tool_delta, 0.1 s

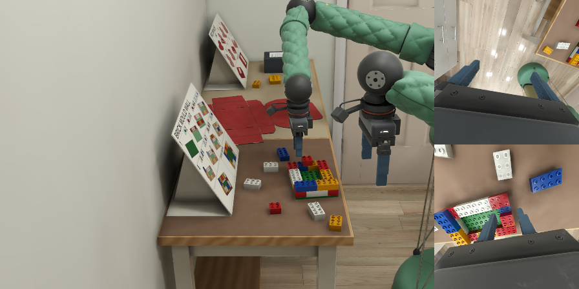R 212 817 1632, 0 100 0, 0 0 100, 43. L 300 582 1063, 0 100 0, -1 0 100, 110. Camera 894, -3 43 90, 100 6 0

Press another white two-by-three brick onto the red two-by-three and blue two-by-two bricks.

R559509510500500506500 L501500501500500500500
